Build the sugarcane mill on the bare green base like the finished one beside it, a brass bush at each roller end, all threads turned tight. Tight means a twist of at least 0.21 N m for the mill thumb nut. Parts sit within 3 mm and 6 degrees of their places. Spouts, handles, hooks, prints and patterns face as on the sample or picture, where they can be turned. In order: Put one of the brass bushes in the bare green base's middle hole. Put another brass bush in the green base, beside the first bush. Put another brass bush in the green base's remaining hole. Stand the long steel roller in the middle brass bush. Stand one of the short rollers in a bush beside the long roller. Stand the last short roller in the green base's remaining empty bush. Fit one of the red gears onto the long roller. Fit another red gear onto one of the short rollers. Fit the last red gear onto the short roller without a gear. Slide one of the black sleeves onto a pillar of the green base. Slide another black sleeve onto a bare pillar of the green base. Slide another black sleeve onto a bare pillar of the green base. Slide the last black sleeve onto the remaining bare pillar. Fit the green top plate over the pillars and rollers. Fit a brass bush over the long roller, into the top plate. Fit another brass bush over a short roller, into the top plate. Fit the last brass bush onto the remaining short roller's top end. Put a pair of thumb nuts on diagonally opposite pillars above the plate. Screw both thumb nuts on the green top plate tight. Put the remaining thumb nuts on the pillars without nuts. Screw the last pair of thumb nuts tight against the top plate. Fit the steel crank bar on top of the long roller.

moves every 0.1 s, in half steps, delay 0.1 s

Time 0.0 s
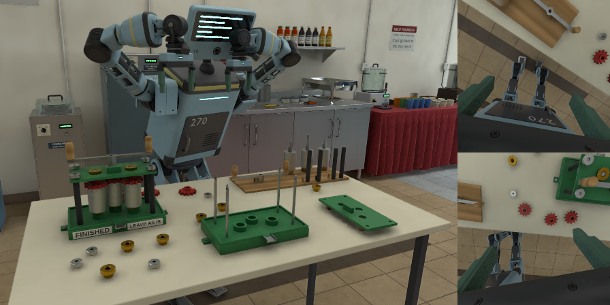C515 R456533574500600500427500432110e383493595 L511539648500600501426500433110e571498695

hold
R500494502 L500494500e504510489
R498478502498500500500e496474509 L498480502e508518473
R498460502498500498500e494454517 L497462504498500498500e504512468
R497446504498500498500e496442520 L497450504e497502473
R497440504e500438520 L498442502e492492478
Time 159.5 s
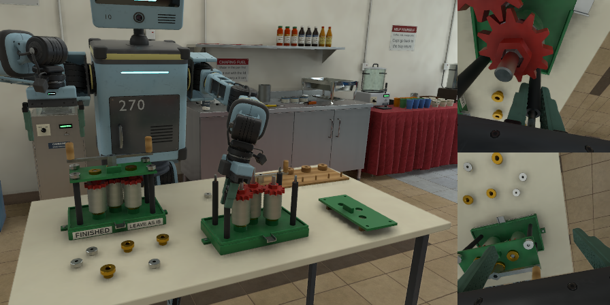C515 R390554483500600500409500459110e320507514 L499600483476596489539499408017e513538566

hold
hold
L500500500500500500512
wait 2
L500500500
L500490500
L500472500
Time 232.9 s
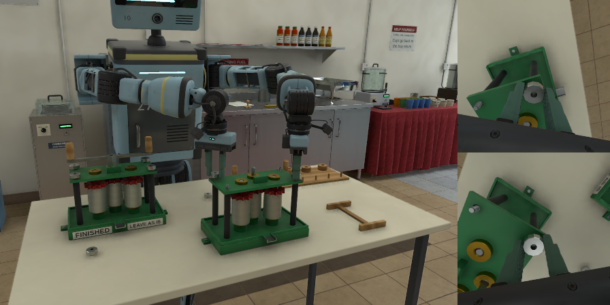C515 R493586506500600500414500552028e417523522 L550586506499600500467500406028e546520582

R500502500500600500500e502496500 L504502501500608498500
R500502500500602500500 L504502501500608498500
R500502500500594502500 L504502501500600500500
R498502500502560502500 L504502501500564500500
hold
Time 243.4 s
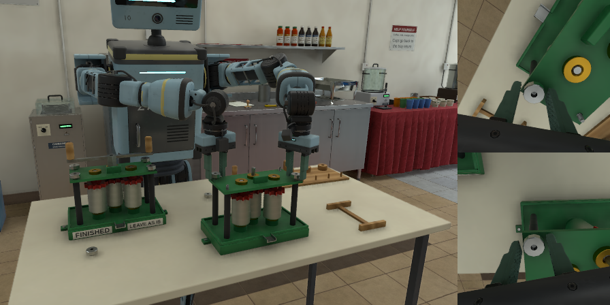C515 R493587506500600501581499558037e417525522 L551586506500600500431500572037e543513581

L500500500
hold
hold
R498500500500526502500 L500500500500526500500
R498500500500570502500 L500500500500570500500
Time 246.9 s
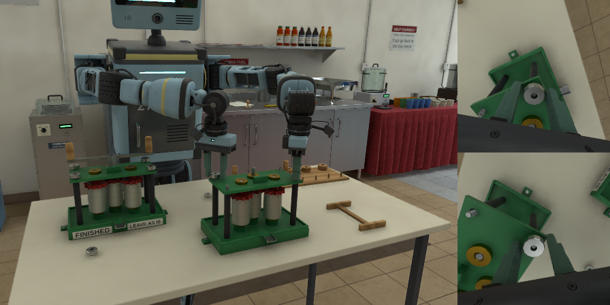C515 R493587506500600501404500528037e417523522 L550587506500600500486500401037e546520582

R500500500500398500500 L500500500500398500500
R500502502500396500500e500502502 L500500500500396500500
R500502500500396500500 L500500500498396500500
R500498500500394500500 L500498500498396500500
R500502500502396500500e500500500 L500502502500398500500
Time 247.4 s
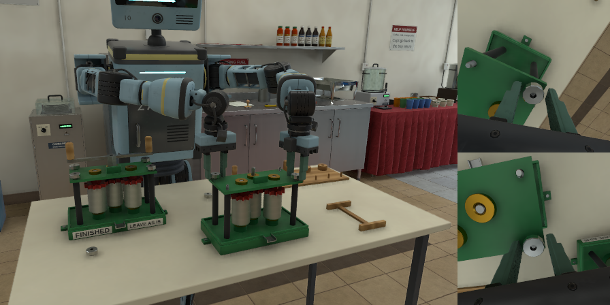C515 R493587506500600500422500437037e417525522 L550586506500600500573500432037e546518582

R500500498500396498500 L500500500500396500500
R500498500500398498500 L500500498500396500500
R500498500500398500500 L500500500500396500500e495490497
R500500500500396500500 L498500500500396500500
R500500500500396500500e500498500 L500498500500398498500
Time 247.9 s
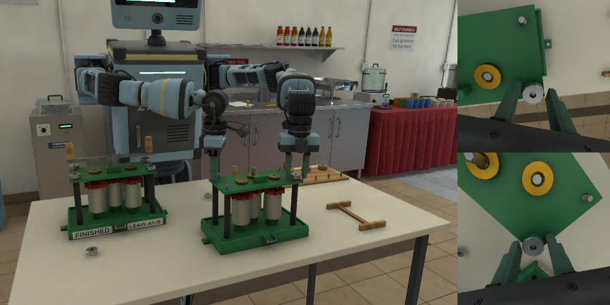C515 R493587506500600501509501400037e417525522 L550587506500600500597500523037e545516582

R500502500500398500500 L502502500500398498500
R500500500500396500500 L500500500500396500500
R500500500500396500500e500498500 L500498500500396500500
R500500500500396498500 L500500500500396500500
R500500500500398498500 L500500500500398500500
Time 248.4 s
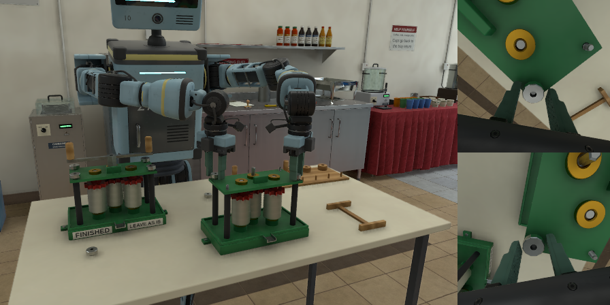C515 R492587506500600501588501452037e417525521 L551587506500600501535500594037e545515581

R500500500500398500500e500498502 L498498500498398500500
R500500500500396500500 L500500500500396498500
R500498500500394500500 L500500500500396500500e491488494
R500502500500396500500 L498502500500396500500
R500500500500398498500 L500498500500396500500
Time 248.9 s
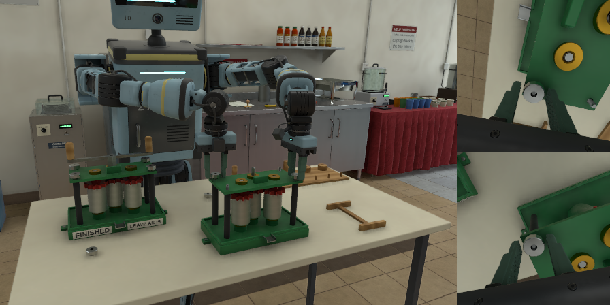C515 R492587506499600501588500547037e417525522 L550587506500600500442500581037e543513581

R500502500500398498500e498498498 L500500500500398500500
R500500500500420500500 L500500500500420500500
R500498500500462500500 L500500500500462500500
R500500500500490500500
hold
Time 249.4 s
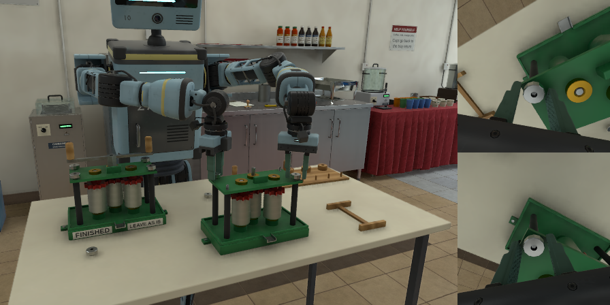C515 R492587506500600501542500591037e417525522 L551587506500600500404500528037e543512580

R500500500500500500463 L500500500500500500463
R500500500
hold
hold
R500500500500526500500 L500500500500526500500
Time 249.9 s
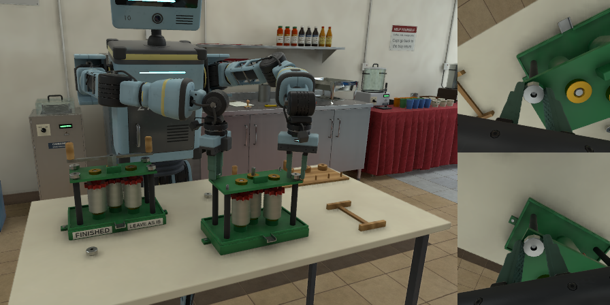C515 R493587506500600501541499591028e417525522 L550587506500600500404500528028e543512580

R500500500500570500500 L500500500500570500500
R500500500500600500500 L500500500500600500500
R500500500500610500500e500496500 L502500500500610500500
R500500500500612502500 L502500500500612500500
R500500500500610502500 L502500500500610500500
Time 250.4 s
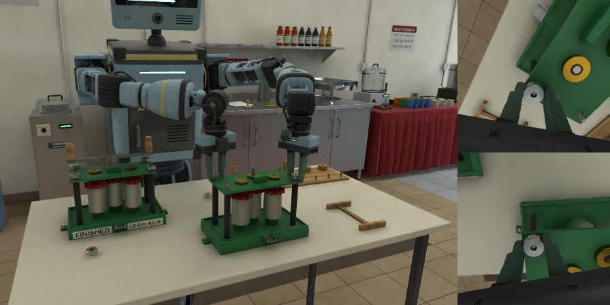C515 R493587506500600501593500537028e417525522 L550587506500600500450500587028e544514581

R498500500500610502500e500496500 L500500500500610500500
R498500500500610502500 L500500500500610500500
R498500500500612502500 L502500500502612500500
R498500500500612502500 L502500500502612500500
R498500500500612502500e504494503 L502500500500610500500
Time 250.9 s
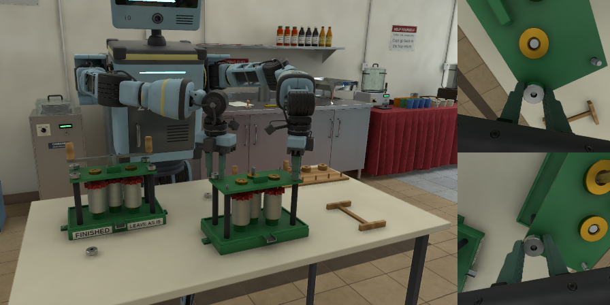C515 R493587506500600501579500438028e417526522 L550587506500600500550500587028e545516581

R498500500500610502500 L502500502500610500500
R498500500502612502500 L502500502500612500500
R498500500502610502500e502498500 L502500502500610500500
R498500500500610502500 L502500502500610500500
R498500500500610502500 L502500502502610500500e500500500
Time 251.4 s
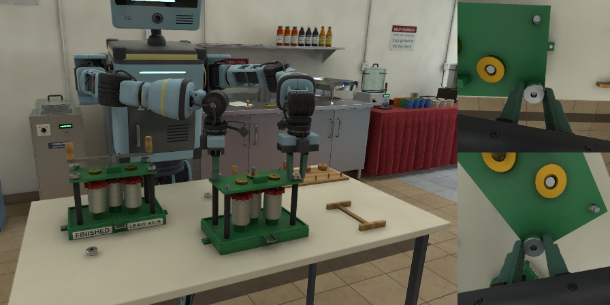C515 R493587506500600501486501401028e417525522 L550587506500600500600500500028e546518582

R498500500500610500500 L502500502502610500500
R498500500500610500500e500494500 L502500502500610500500
R498500500500612502500 L502500502500610500500
R500500500500612502500 L504500503502610500500
R500500500500588500500 L504500503502586500500
